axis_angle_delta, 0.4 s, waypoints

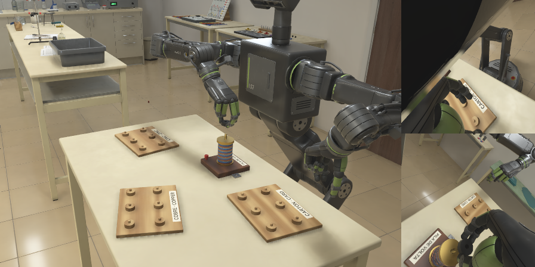R 304 115 162, 1 0 -100, -20 98 0, 22, tips 15 28 124, 24 65 125, 6 66 125, -10 43 56, -22 42 51. L 266 518 136, 0 0 -100, 35 94 0, 55, tips 15 -12 124, 24 -81 125, 7 -82 126, -9 -40 66, -21 -39 59. Base. Camera 907 1089 605, -43 -81 -39, -89 46 0

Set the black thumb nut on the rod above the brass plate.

right position: 0.0 -0.1 -0.4; rotation: -0.88 -0.46 -0.09 0.8; gripper: 0.7; thumb: 0.0 0.8 -0.2; index: 0.0 -0.3 -0.1; middle: 0.0 -0.5 -0.2; ring: 0.0 0.0 0.0; little: 0.1 -0.1 0.1
left position: 0.0 0.0 0.0; gripper: 5.5; thumb: 0.0 0.1 0.0; middle: 0.0 0.0 0.0; ring: 0.0 0.0 -0.1; little: -0.1 0.0 0.0
base: 0.0 0.0 0.0
